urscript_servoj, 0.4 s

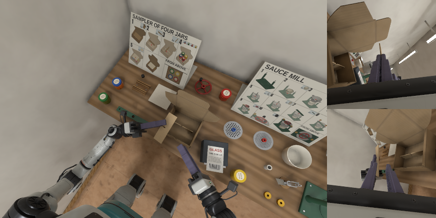R joints 5 18 -8 135 -122 70 50, 438 -38 998, 51 79 -32, 7 -42 -91, 26. L joints -2 20 -9 102 -53 42 -15, 500 86 973, 57 -77 28, -26 16 95, 2. Torso joints 353. Base. Camera 380 -29 1624, 25 22 -94, 50 -86 -6
servoj([0.0911, 0.3057, -0.1360, 2.3483, -2.1299, 1.2187, 0.8658]) # right
rq_move(203) # right
servoj([-0.0349, 0.3436, -0.1508, 1.7817, -0.9292, 0.7324, -0.2681]) # left
rq_move(251) # left
set_torso([0.353])
set_base([0.000, 0.000, 0.0000])

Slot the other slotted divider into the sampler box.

servoj([-0.1488, 0.1752, -0.2295, 1.8760, -0.9470, 0.4852, -0.2192]) # left
rq_move(255) # left
